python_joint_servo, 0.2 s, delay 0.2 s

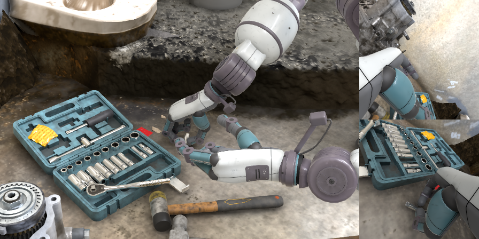R joints 51 30 -56 88 -18 -55 82, 595 -135 12, 0 0 -100, 98 -21 0, 0, tips 24 43 133, 28 70 135, 9 56 79. L joints 19 28 -11 105 -3 12 115, 595 187 287, 50 -86 -8, -85 -51 12, 57, tips 22 -1 154, 21 -104 153, 8 -55 93. Torso joints 72. Camera 699 934 856, -7 -81 -58, -100 6 3
right.servo_j([0.897, 0.518, -0.977, 1.538, -0.318, -0.963, 1.433])
right.gripper.move(0.000)
right.move_thumb(0.024, 0.043, 0.133)
right.move_index(0.028, 0.070, 0.135)
right.move_middle(0.009, 0.056, 0.079)
left.servo_j([0.325, 0.493, -0.198, 1.835, -0.059, 0.204, 2.000])
left.gripper.move(0.057)
left.move_thumb(0.022, -0.001, 0.154)
left.move_index(0.021, -0.104, 0.153)
left.move_middle(0.008, -0.055, 0.093)
torso.move(0.072)

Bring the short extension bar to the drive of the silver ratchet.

right.servo_j([0.903, 0.543, -0.924, 1.698, -0.258, -1.162, 1.441])
right.gripper.move(0.017)
right.move_thumb(0.024, 0.032, 0.135)
right.move_index(0.026, 0.083, 0.135)
right.move_middle(0.009, 0.054, 0.090)
left.servo_j([0.371, 0.570, -0.335, 1.854, -0.161, 0.105, 1.919])
left.gripper.move(0.039)
left.move_thumb(0.022, -0.014, 0.150)
left.move_index(0.026, -0.087, 0.135)
